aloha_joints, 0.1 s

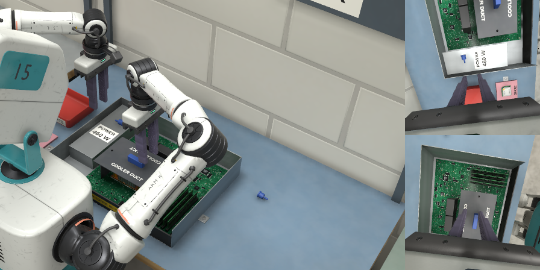R joints 126 15 -109 90 -57 87 -25, 435 -56 100, 1 -8 -100, -100 -3 0, 35. L joints 130 28 -124 81 -54 85 -48, 512 191 105, 0 0 -100, -100 -3 0, 32. Torso joints 217. Base. Camera -529 -819 1265, 64 40 -66, 58 -81 7
[2.265, 0.490, -2.173, 1.412, -0.940, 1.476, -0.842, 0.25, 2.194, 0.266, -1.900, 1.570, -1.003, 1.522, -0.429, 0.27, 0.217, 0.000, 0.000, 0.000]

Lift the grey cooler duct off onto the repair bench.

[2.266, 0.490, -2.172, 1.412, -0.940, 1.476, -0.842, 0.25, 2.187, 0.255, -1.874, 1.590, -0.984, 1.484, -0.390, 0.27, 0.217, 0.000, 0.000, 0.000]
